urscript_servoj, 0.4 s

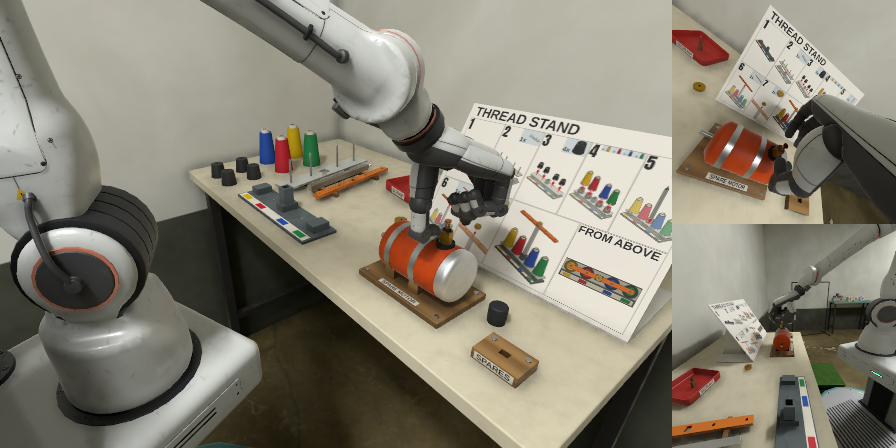R joints 44 -13 136 27 21 -49, 442 -283 131, 8 -7 -99, 88 -46 10, 27, tips 23 33 155, 23 100 157, 9 62 106, -14 57 94, -30 56 84. Torso joints 392. Base. Camera -113 -430 431, 75 48 -46, 54 -84 -1
servoj([0.7599, -0.2322, 2.3699, 0.4677, 0.3729, -0.8556])
rq_move(205)
set_thumb([0.023, 0.033, 0.155])
set_index([0.023, 0.100, 0.157])
set_middle([0.009, 0.062, 0.106])
set_ring([-0.014, 0.057, 0.094])
set_little([-0.030, 0.056, 0.084])
set_torso([0.392])
set_base([0.000, 0.000, 0.0000])

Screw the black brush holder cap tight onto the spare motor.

servoj([0.7609, -0.2660, 2.3342, 0.3588, 0.4432, -0.7775])
set_middle([0.009, 0.062, 0.105])
